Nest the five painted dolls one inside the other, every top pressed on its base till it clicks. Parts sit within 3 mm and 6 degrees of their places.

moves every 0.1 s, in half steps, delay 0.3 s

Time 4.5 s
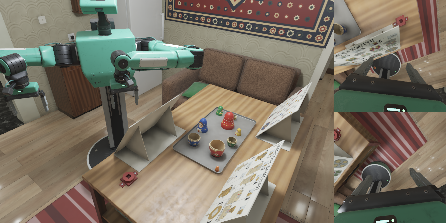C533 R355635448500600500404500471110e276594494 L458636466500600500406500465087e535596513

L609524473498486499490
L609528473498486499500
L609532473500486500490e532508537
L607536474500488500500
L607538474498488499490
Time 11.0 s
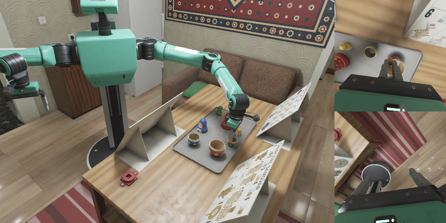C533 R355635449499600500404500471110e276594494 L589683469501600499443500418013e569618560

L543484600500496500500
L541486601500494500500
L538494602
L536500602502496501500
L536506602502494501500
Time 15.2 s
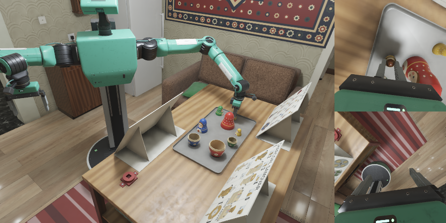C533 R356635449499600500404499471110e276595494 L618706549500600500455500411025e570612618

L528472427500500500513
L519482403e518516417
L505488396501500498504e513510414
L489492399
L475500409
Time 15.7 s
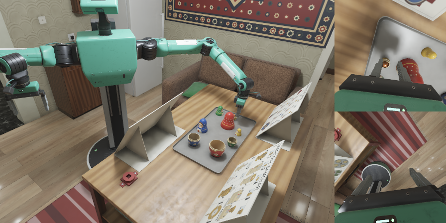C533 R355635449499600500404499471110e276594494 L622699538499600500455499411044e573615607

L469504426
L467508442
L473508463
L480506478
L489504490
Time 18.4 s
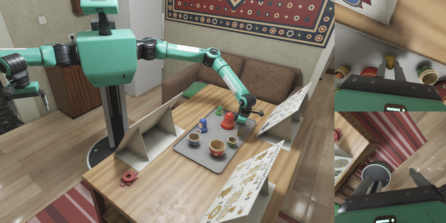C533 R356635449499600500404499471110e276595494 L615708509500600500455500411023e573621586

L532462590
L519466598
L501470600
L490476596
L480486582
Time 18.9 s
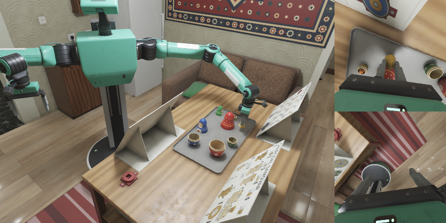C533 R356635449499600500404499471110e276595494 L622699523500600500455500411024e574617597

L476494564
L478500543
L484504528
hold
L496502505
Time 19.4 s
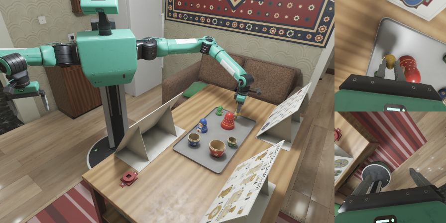C533 R356635449499600500404499471110e276594494 L620694545501600500455500411023e570612619

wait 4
L498500499
hold
hold
hold
L497516501
L496530501
L497530501
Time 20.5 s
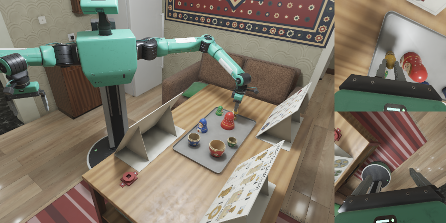C533 R356635449499600500404499471110e276594494 L618694549500600500455500411023e569611622

L501522503
L501516503
L502512501
L500512500
L497512501
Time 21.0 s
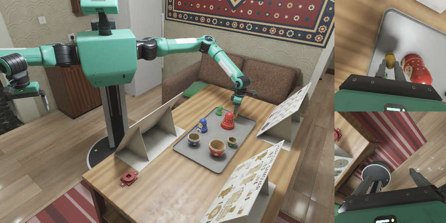C533 R356635448499600500404499471110e276594494 L618700548500600500455500411023e570611620

L497514501
L497518501
hold
hold
L499498502
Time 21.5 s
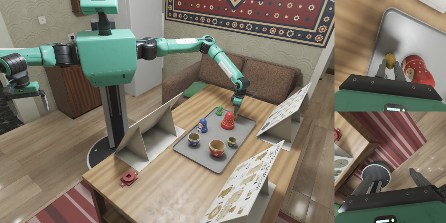C533 R355635449499600500404500471110e276594494 L618702548501600500455500411023e570612619

L499476497
L503448480
L506428460
L502436433
L495454411
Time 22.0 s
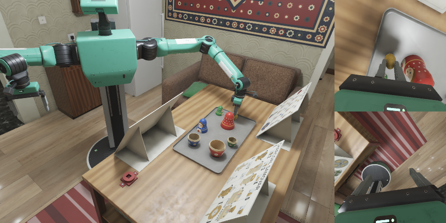C533 R356635448499600500404499471110e276595494 L618700548500600500455500411023e570612620

L489472399e518510426
L483482399e513506422
L474486400e511500421
L466490403e506502422
L460494403498500499500e502510422
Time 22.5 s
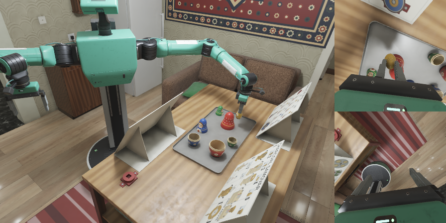C533 R356635448499600500404499471110e276594494 L618686529500600500455500411023e572614608

L457500404e500512422
L453508411e497508423
L452508420e495508428
L455512435e494504445
L460514452
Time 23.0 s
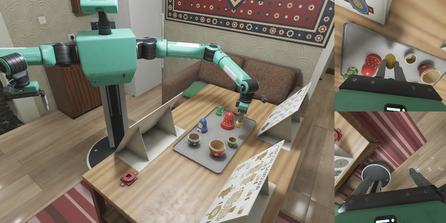C533 R356635449499600500404499471110e276594494 L609684503500600500455500411023e574615588

L471512467
L481508481
L490506492
hold
hold
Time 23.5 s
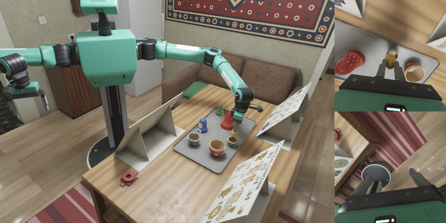C533 R355635448499600500404499471110e276595494 L599687487500600500455500411023e573617575

hold
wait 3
L499514502
L499530502
L499544502
L500548500
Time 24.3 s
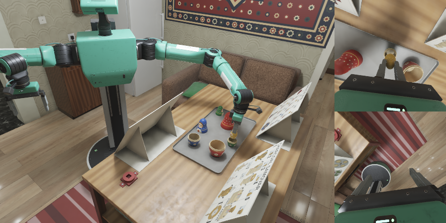C533 R355635449499600500404499471110e276595494 L598688485500600500455500411023e572617574

L499542502
L499532502
L499522502
L497516501
hold
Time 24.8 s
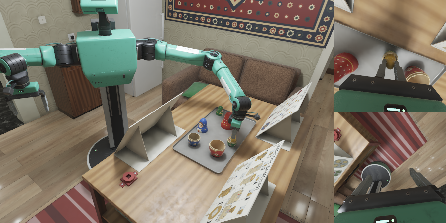C533 R356635448499600500404499471110e276595494 L598698485500600500455500411023e572621572

hold
hold
L499506502500500500519
hold
hold
hold
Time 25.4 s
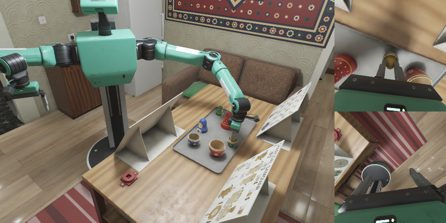C533 R355635449499600500404499471110e276595494 L598700485500600500455500411023e571622571

L497498501
hold
hold
hold
L499480502
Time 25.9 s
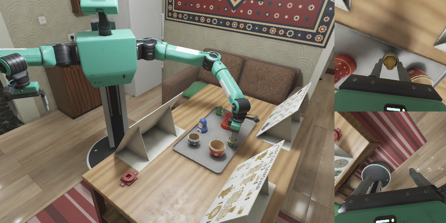C533 R356635449499600500404499471110e276595494 L598701485500600500455500411042e571622571

L499458508500500500503
L499440527
L499434552500500500505
L498442578
L499460595500500500503
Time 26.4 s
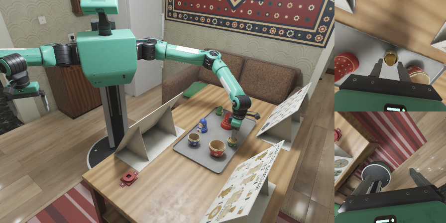C533 R356635448499600500404499471110e276595494 L598693488500600500455500411045e572619575

L500474604
L498482608502500501504
L498490609
L496494609501500503503
L496500609
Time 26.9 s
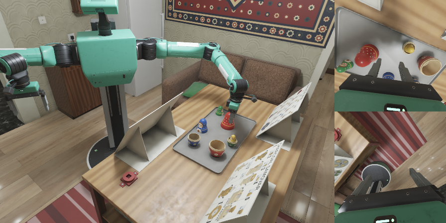C533 R356635449499600500404499471110e276595494 L598683509501600499455500411056e574615595

L498506608
L498512608500500500500
L496516607e468486586
L498526603e468492578
L497532592e469492563
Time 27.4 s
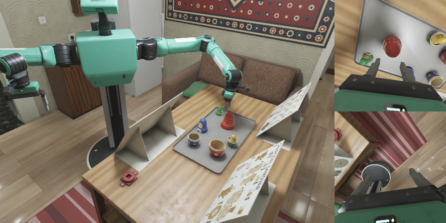C533 R356635449499600500404499471110e276595494 L597683540500600500455500411059e568610626

L497538575
L497538558
L499530538
L498520523
L499510510
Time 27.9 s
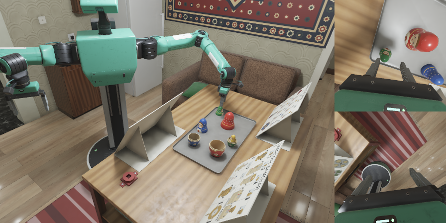C533 R356635449499600500404499471110e276594494 L597691561500600500455500411059e561607640

hold
L499500502
hold
L499504502
L499518502
L499532502
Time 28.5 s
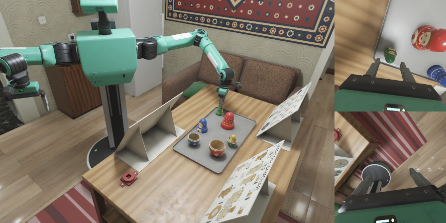C533 R356635449499600500404499471110e276594494 L597694565500600500455500411059e559606643

L500544500
L498546499
L497536501
L497524503
L497512501
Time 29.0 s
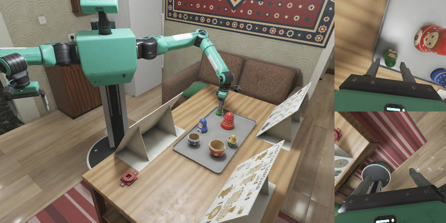C533 R356635449499600500404499471110e276594494 L597701565500600500455500411059e561606641

hold
hold
L499500502500500500466
hold
hold
hold
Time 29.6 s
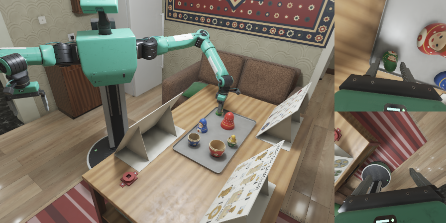C533 R356635449499600500404499471110e276594494 L597705565500600500455500411059e562607638

hold
hold
L494482498
L487464489
L470454466e498508506
L455456442
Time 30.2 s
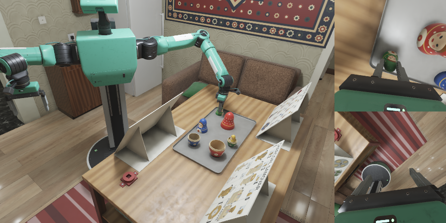C533 R356635449499600500404499471110e276594494 L597705565500600500455500411035e562607638

L453462422
L457468411
L466472403
L476474400
L487476398
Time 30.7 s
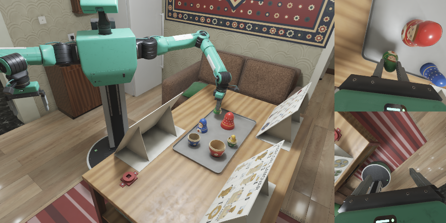C533 R355635449499600500404499471110e276594494 L589695554500600500455500411035e563608636

L494476396
L503478395
L509480395
L519482398
L524484400
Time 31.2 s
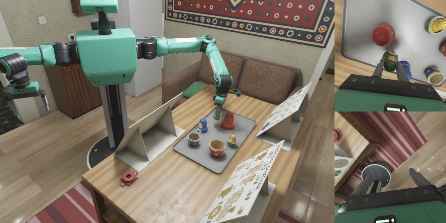C533 R356635449499600500404499471110e276594494 L584688527500600500455500411035e571611616

L531488405
L536492411
L538496427
L534500444499500497500
L527504465
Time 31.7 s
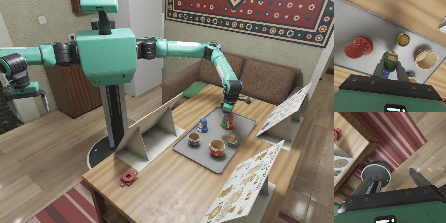C533 R356635449499600500404499471110e276594494 L590683499499600500455500411035e574614590

L518504479
L509502493
hold
hold
L499500502
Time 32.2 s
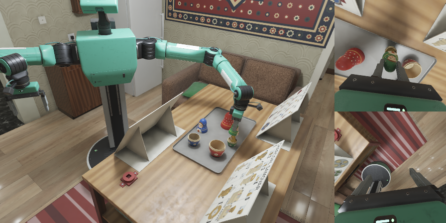C533 R356635449499600500404499471110e276594494 L598683486500600500455500411035e572616575

hold
hold
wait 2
L497520501
L497540503
L497550503
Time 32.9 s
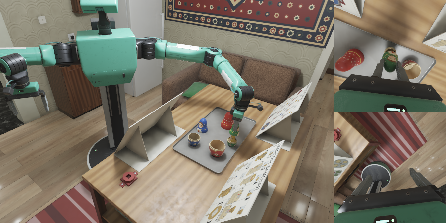C533 R355635449499600500404499471110e276594494 L598683485500600500455500411035e572616574

L497544501e498506487
L499534502
L500520500
L499514502
L500512500
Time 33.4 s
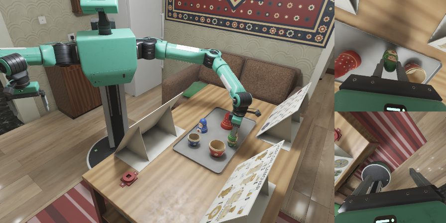C533 R356635449499600500404499471110e276594494 L598693485500600500455500411035e572619573

L502512501
L499512502
L499512502
L499516502
L499516502
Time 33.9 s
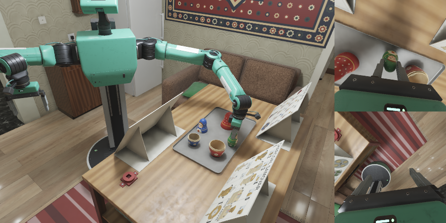C533 R355635449499600500404499471110e276594494 L598696485500600500455500411035e572620572

hold
hold
L498494506
L488474511
L459458526500504500500
L423452539500506500500
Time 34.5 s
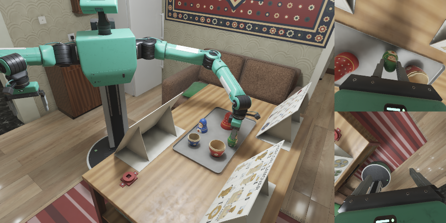C533 R355635449499600500404500471110e276594494 L598696485500600500455500411035e572620572

L401458540500510500500
L393462526499512502500
L389468514501512503500
L388470505502512501500
L387472494502512501500e500486481
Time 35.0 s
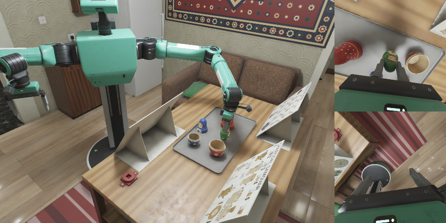C533 R355635449499600500404499471110e276594494 L581686492501600499450500413035e574616585

L392476488499512502500
L407484482499512502500
L426494482500508500500
L448502484502506501500
L466504488
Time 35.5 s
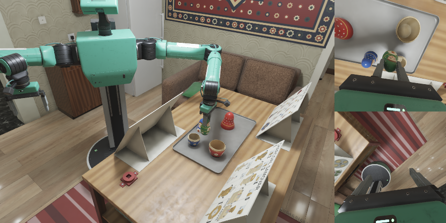C533 R355635448499600500404499471110e276595494 L553679491500600499441500419035e573614581

L486504493
L494502498
hold
hold
hold
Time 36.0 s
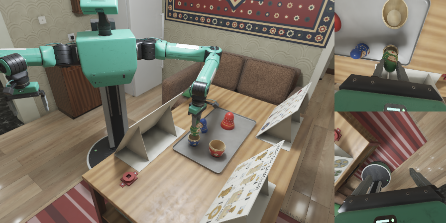C533 R355635448499600500404499471110e276595494 L543679488500600500438500421035e573615575

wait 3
L499518502
L499536502
L499552502
L501556503
L499552502
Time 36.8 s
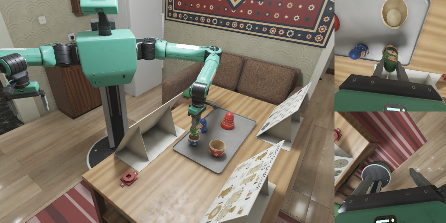C533 R355635449499600500404499471110e276595494 L543681487500600500438500421035e573615575

L499540502
L499528502
L499518502
L499510502
hold
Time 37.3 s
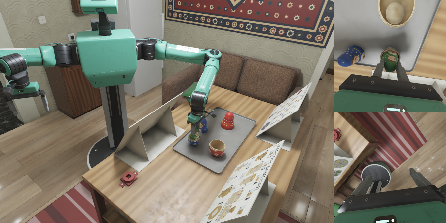C533 R355635448499600500404499471110e276595494 L543694487500600500438500421035e572620573

hold
L499502502500500500518
hold
hold
hold
hold
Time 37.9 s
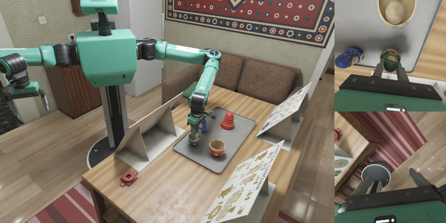C533 R355635448499600500404499471110e276595494 L543695487500600500438500421051e572620573

hold
L501482503
L507462505500500500506
L531450515
L556452532498500499514
L568472560e510476575
L563494579500500500518
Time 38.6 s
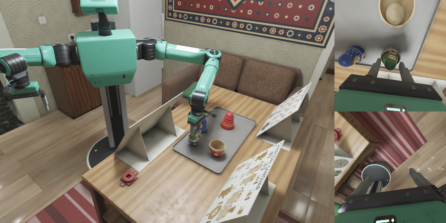C533 R355635448499600500404499471110e276595494 L544691488500600500438500421053e572619574

L547508591
L531514592
L516518582
L504516567
L497514545
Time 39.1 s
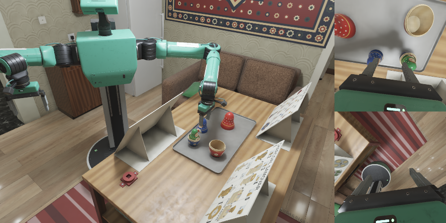C533 R355635449499600500404499471110e276595494 L559685504500600499438500421071e574615594

L494510530
L495506515
hold
hold
hold
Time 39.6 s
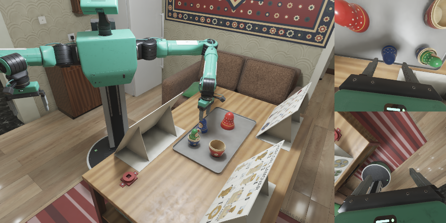C533 R355635449499600500404499471110e276595494 L560689519501600500438500421071e572613609

L500520500
L500540500
L499554502
L499554502
L499544502
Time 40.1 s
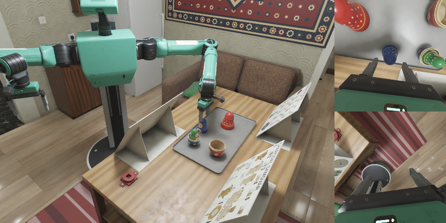C533 R355635449499600500404499471110e276595494 L560693520500600500438500421071e573614608

L499530502
L499516502
hold
hold
L499500502500500500465
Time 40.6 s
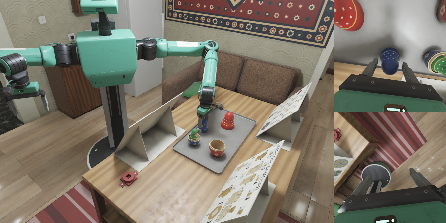C533 R356635448499600500404499471110e276595494 L560703520500600500438500421071e573616606

hold
hold
hold
hold
hold
L500484494
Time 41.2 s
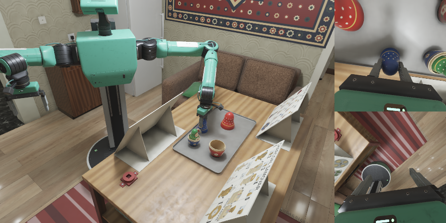C533 R355635449499600500404499471110e276595494 L560703520500600500438500421046e573616606

L503466484
L504450465
L504442446e506492460
L494432432
L486428431
L474428436
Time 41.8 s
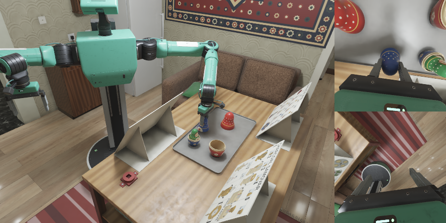C533 R355635449499600500404499471110e276595494 L561696516500600500438500421046e573615604

L464430439
L454438444
L451450447
L449472457
L454492469e496492456
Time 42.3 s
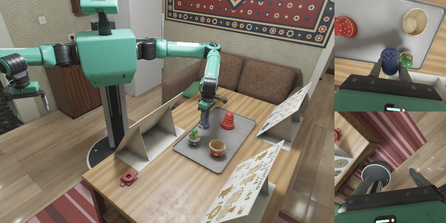C533 R356635449499600500404499471110e276594494 L556677498500600500438500421046e574614589

L465508484
L479512493
L489510500
hold
L499502502
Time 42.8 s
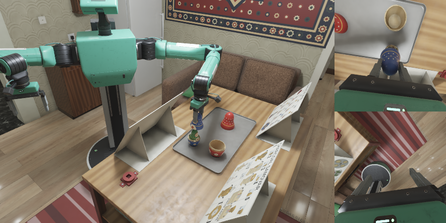C533 R355635448499600500404499471110e276594494 L545671488500600500438500421046e573612576

hold
hold
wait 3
L499520502
L497538503
L497554503
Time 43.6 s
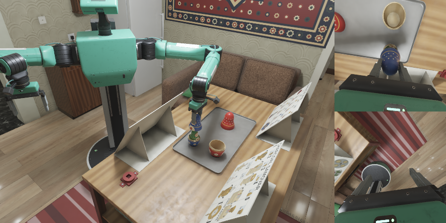C533 R355635448499600500404499471110e276594494 L543672487500600500438500421046e573613576

L499560502
L499554502
L499542502
L499528502
L501518503
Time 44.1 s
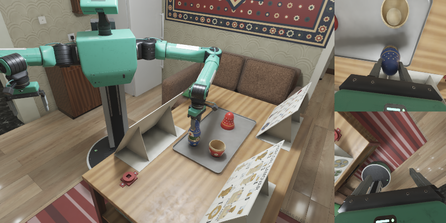C533 R355635448499600500404499471110e276594494 L543684488500600500438500421046e573616575

L502512501
L502512501
L499512502
L499512502
L499514502
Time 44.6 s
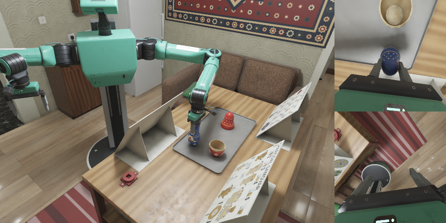C533 R355635449499600500404499471110e276594494 L543690487500600500438500421046e572618574

L499518502
hold
hold
L501496503
L504470501
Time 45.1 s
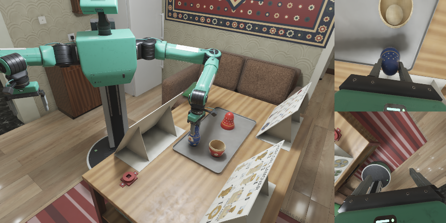C533 R355635449500600500404500471110e276594494 L543691487500600500438500421046e572619574

L513436492e502474501
L527412482e501466496
L550418467e498472482
L569436454e495478471
L581458446
